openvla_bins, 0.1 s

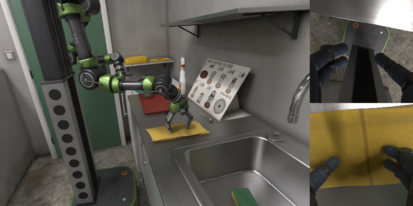R 118 119 871, 7 93 36, -98 13 -16, 66, tips 0 -42 146, 12 41 146, -12 41 147. L -222 -76 1256, 6 93 37, 32 33 -89, 40, tips 0 29 145, 12 -28 146, -12 -28 147. Base. Camera 453, -6 -93 -36

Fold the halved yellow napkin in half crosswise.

128 128 128 128 128 128 117 128 129 128 128 127 128 128 127 128 128 128 128 128 128 128 82 128 128 128 128 128 128 128 128 128 128 128 128
